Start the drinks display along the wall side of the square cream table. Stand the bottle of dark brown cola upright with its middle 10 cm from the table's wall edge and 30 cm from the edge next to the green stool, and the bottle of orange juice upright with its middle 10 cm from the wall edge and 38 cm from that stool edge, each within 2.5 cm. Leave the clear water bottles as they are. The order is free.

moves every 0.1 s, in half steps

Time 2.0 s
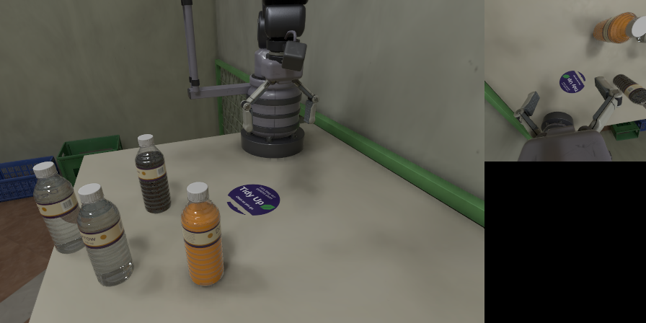C528 R513540356500600500404500470092

R500500500500500500470
R493500495
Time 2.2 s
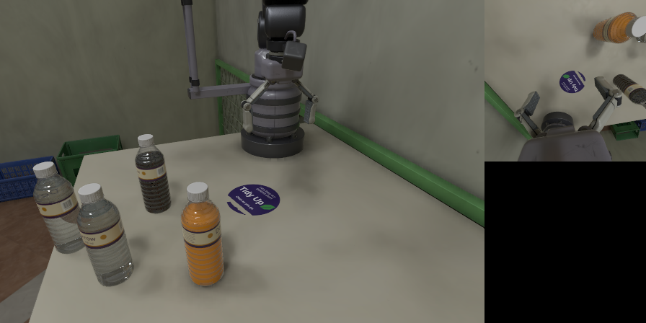C528 R513540356500600500404500470090

R480502486
R461504472
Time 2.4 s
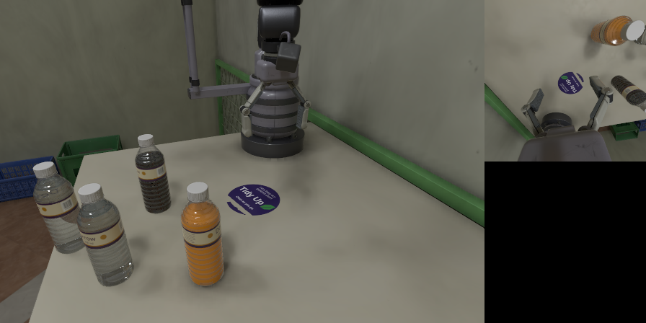C528 R510540354500600500404500470075

R439506456
R424508443
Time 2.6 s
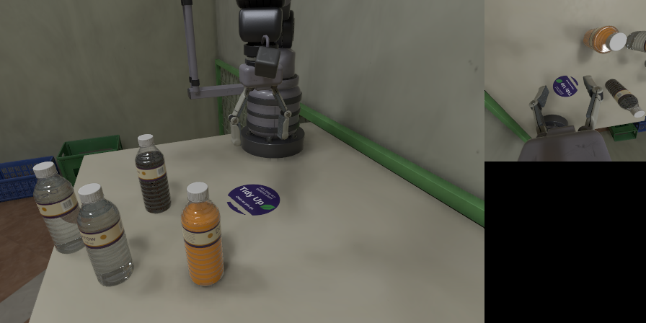C528 R503541349500600500404500470062

R415510438
R417512440
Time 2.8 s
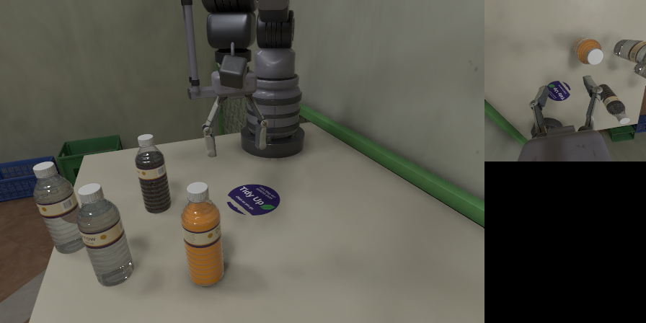C528 R493542342500600501404500471062

R424514447
R441514458
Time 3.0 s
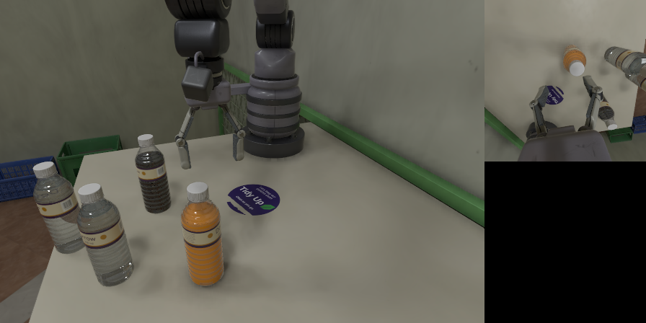C528 R488543338500600501404500471062

R463512472
R482508486498500500500
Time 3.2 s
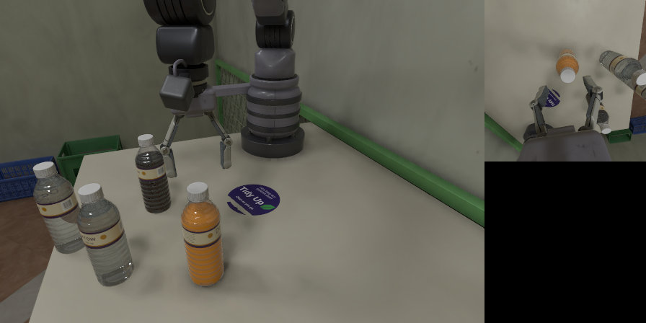C528 R483544334500600500404500471062

R493504495
hold
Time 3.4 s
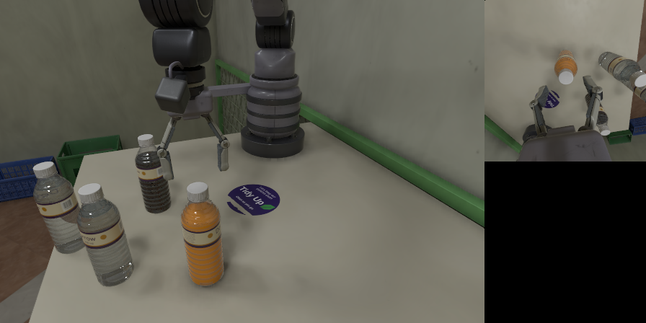C528 R482545334500600500404500471062

R500500500
hold
R500506500
R500516500
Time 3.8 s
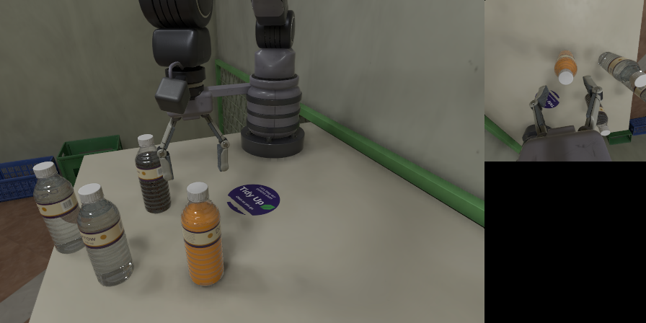C528 R482545334500600500404500471062

R498526498
R498534498
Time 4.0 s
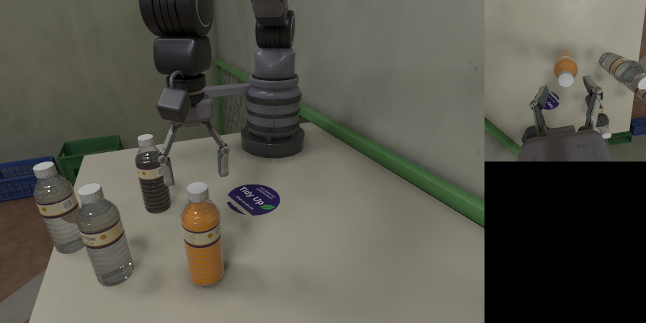C528 R482547334500600500404500471062

R500534500
R500524500
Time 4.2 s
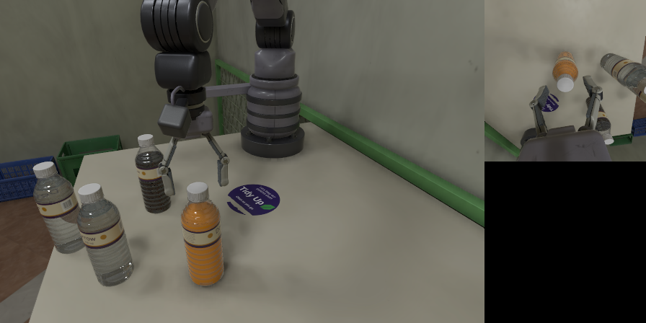C528 R482552334500600500404500471062

R500512500
hold
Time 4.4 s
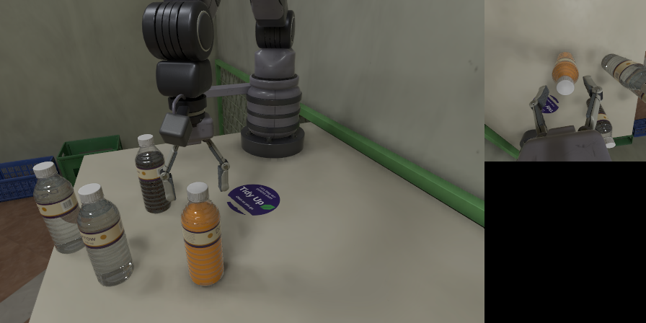C528 R482553334500600500404500470062

hold
R500500500500500500460
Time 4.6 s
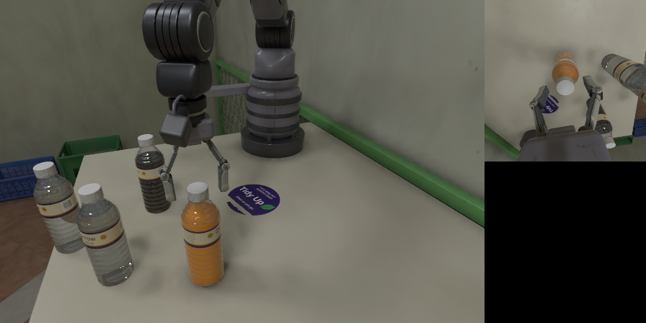C528 R482553334500600500404500471062

R500500498500500500460
R500500498500500500460
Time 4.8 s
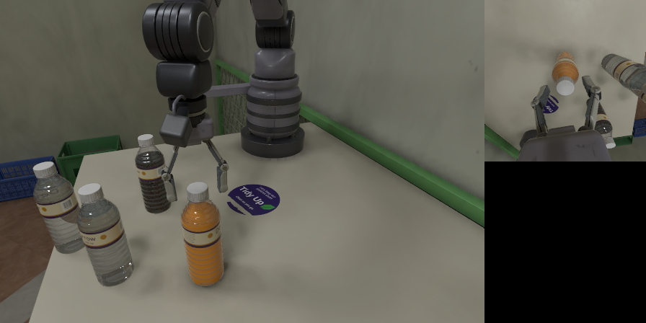C528 R482553334500600500404500471056

R500500500500500500460
R500500502500500500460
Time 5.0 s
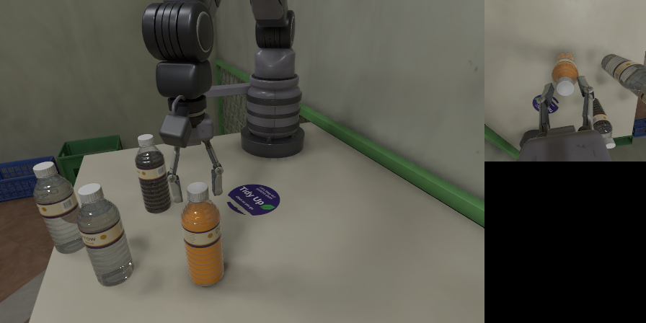C528 R482553334500600500404500471039

R500500500500500500461
hold
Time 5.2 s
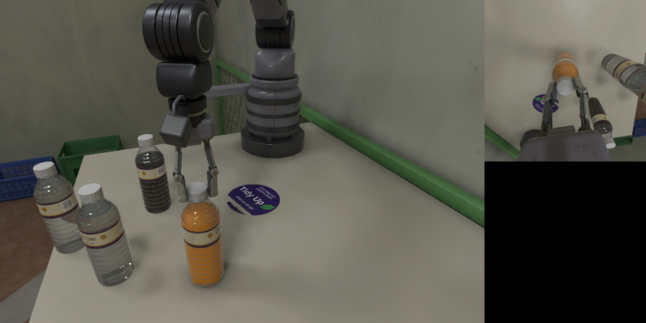C528 R482553334500600500404500471030

hold
hold
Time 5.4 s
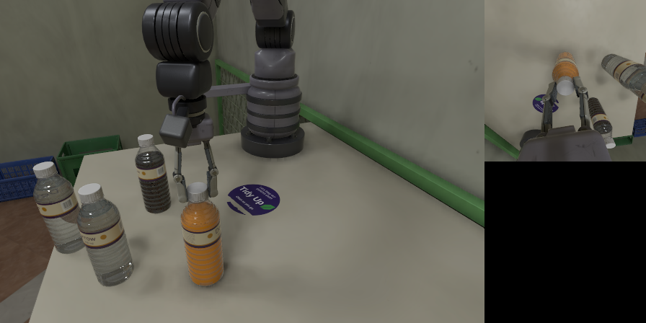C528 R482553334500600500404500471029

hold
R500486500
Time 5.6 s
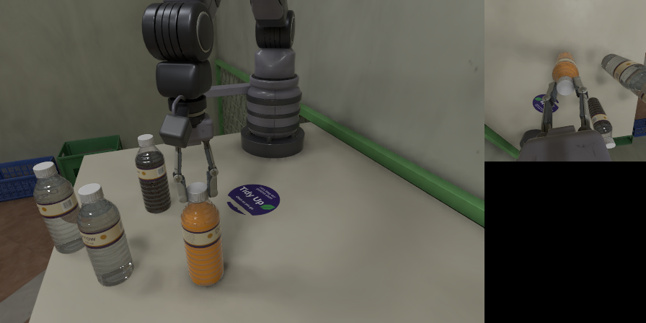C528 R482553334500600500404500471029

R500470500
R500460500
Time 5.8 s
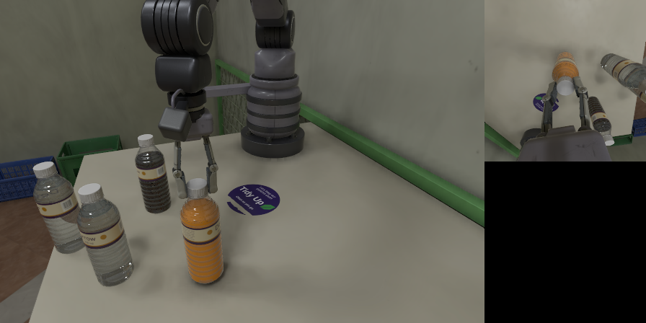C528 R482551334500600500404500471029

R500462500
R500476500
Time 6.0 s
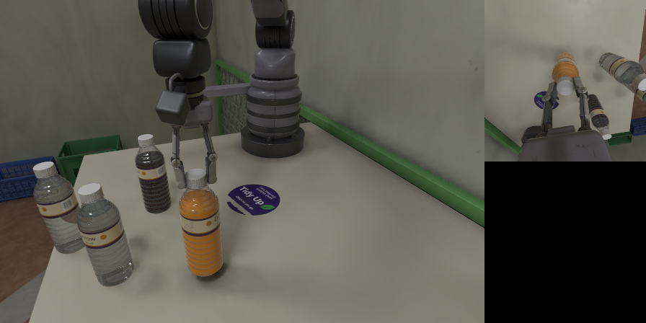C528 R482547334500600500404500471029

R500490500
hold
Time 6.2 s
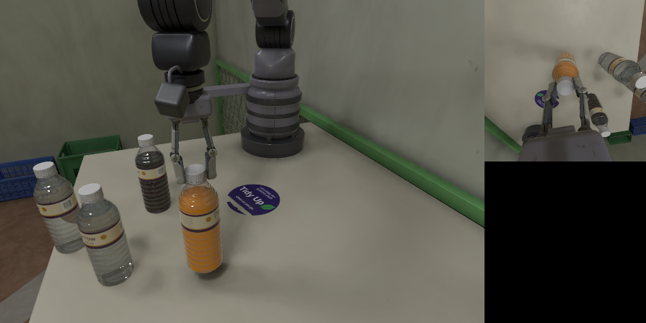C528 R482546334500600500404500471029

hold
R511496509
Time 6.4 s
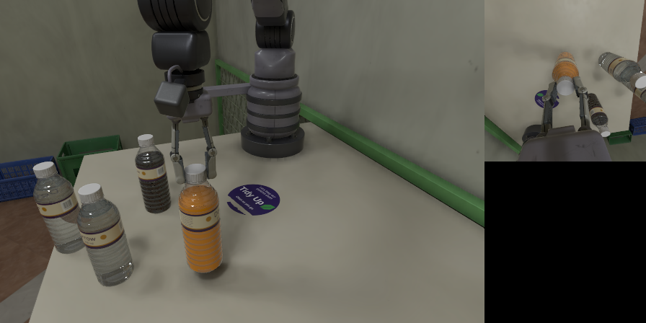C528 R482546334500600500404500471029

R526492521
R548490537
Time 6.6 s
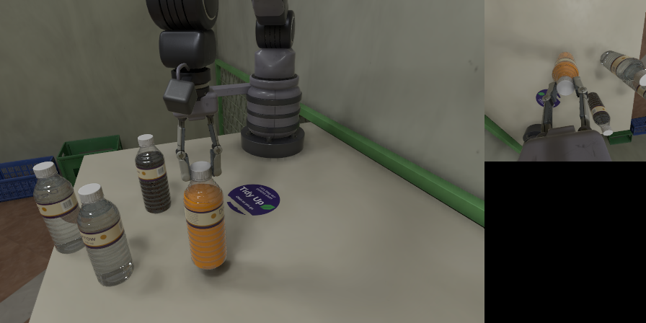C528 R485545336500600500404500470029

R568490553
R579490562
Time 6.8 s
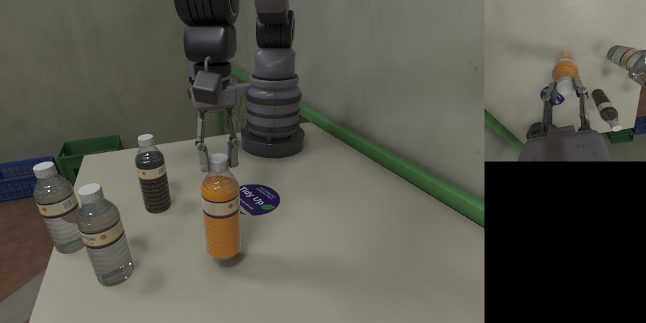C528 R492544341500600500404500470029

R585492568
R585494568
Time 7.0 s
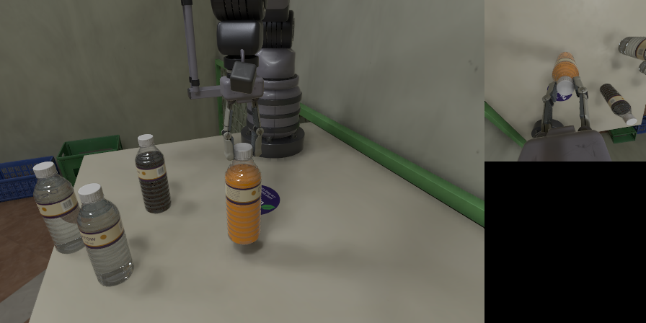C528 R501544349500600500404500470029

R588496569
R588496569
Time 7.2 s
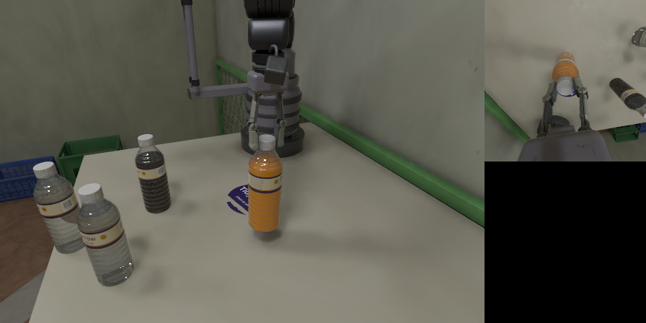C528 R510543356500600499404499470029

R585498568
R585498568
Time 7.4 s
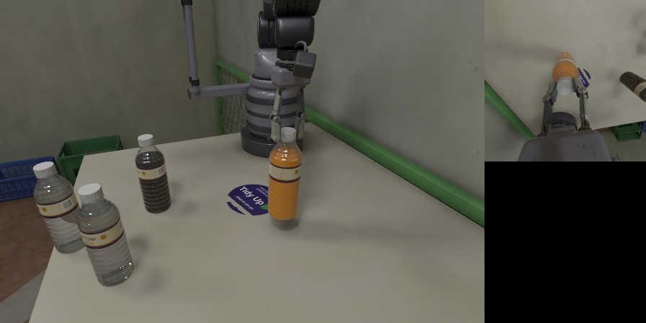C528 R519543363500600499404499470029

R586498570
R585498568
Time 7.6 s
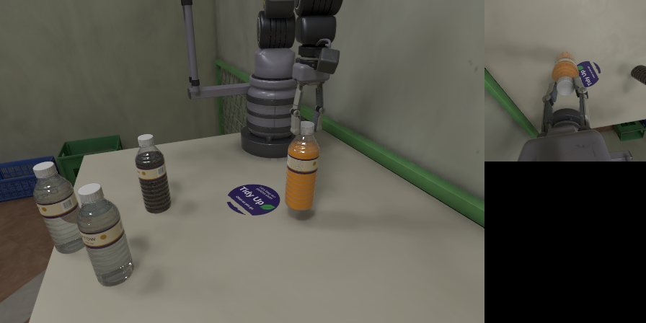C528 R527543369500600499404499470029

R585498568
R588498569
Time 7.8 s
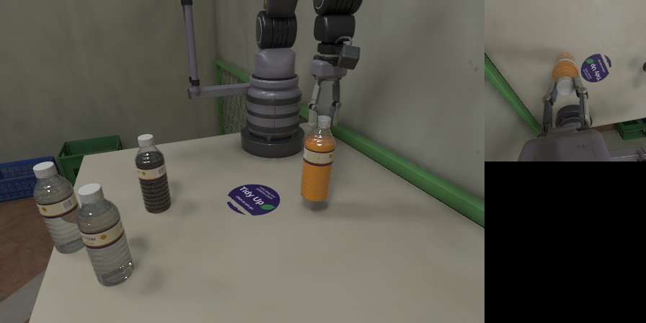C528 R538543378500600499404499470029

R585498568
R585500568
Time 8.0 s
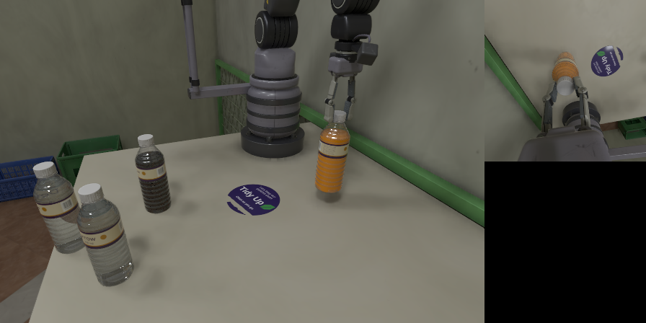C528 R547543385500600499404499470029

R587500567
R587502567
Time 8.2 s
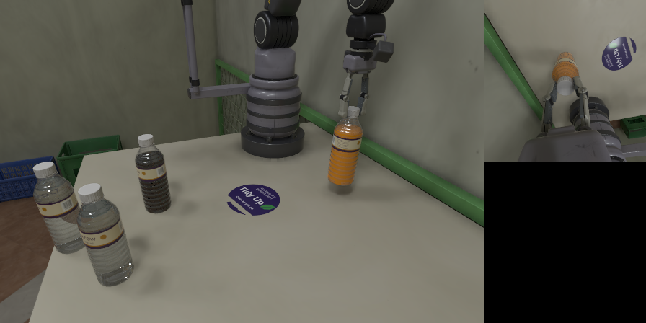C528 R557543393500600499404499470029

R583508566
R572516557
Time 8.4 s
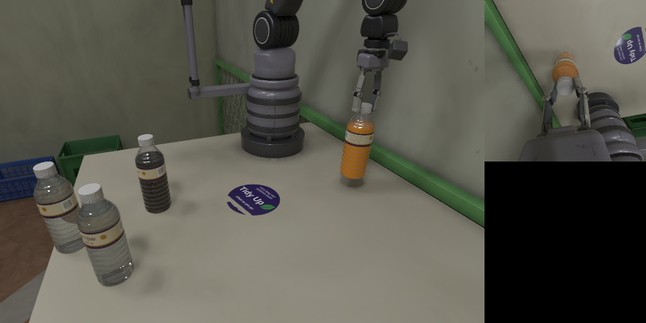C528 R566544400500600499404499470029

R557524544502500500500
R537530526
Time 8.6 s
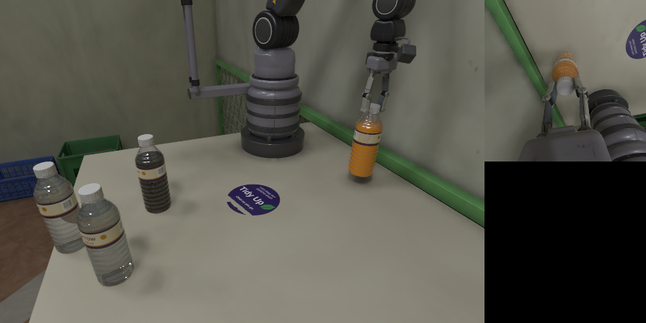C528 R572547405500600500404500470029

R517532512
R504526504
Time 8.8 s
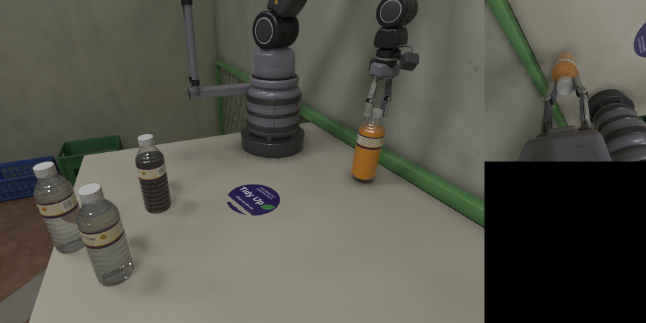C528 R574551407500600500404500470029

R500518500
R500508498
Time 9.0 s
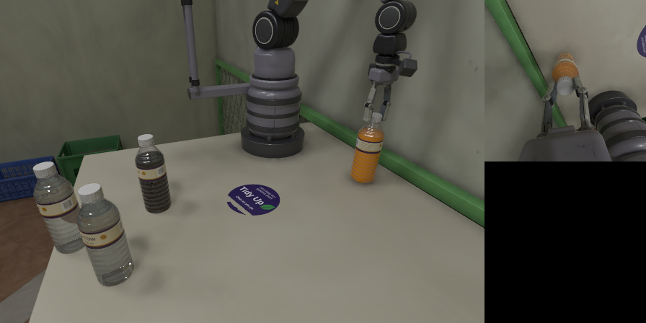C528 R574553407500600500404500470029

hold
hold
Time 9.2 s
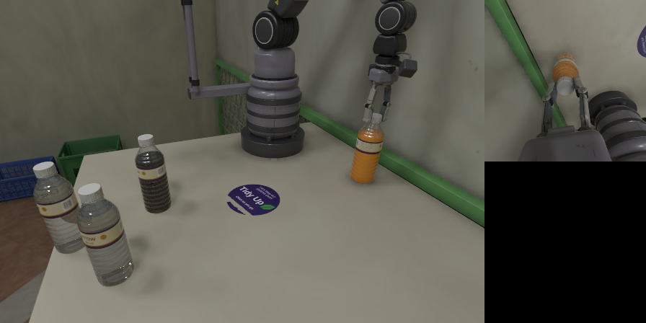C528 R574553407500600500404500470029

R500504500500500500533
hold
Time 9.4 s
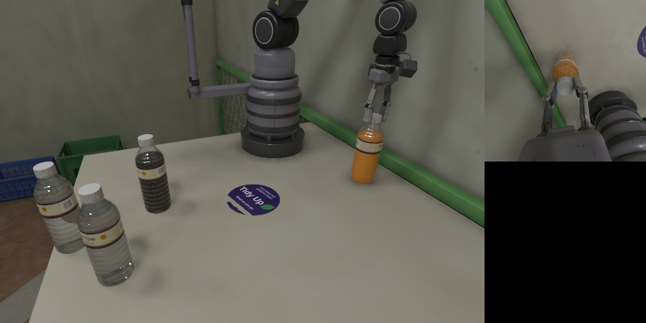C528 R574553407500600500404500470030

hold
hold
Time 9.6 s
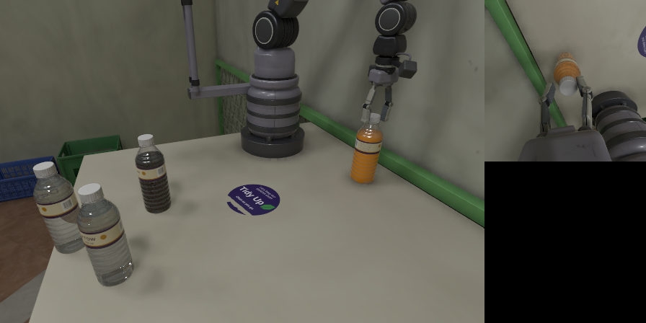C528 R575553407500600500404500470044

hold
hold
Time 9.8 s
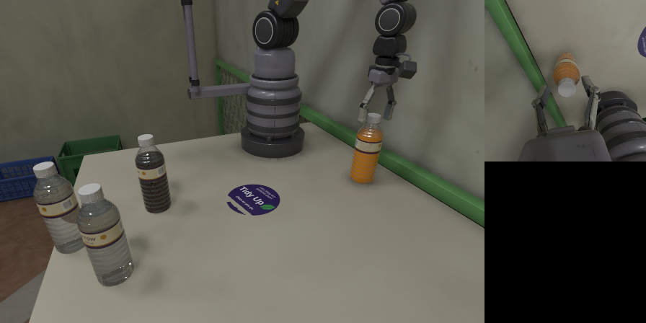C528 R574553407500600500404500470061

hold
hold
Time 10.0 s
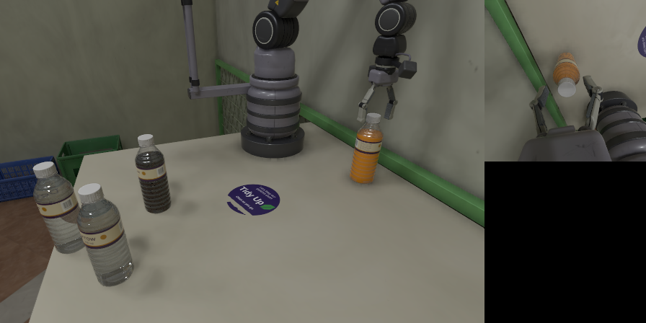C528 R574553407500600500404500470062

hold
hold
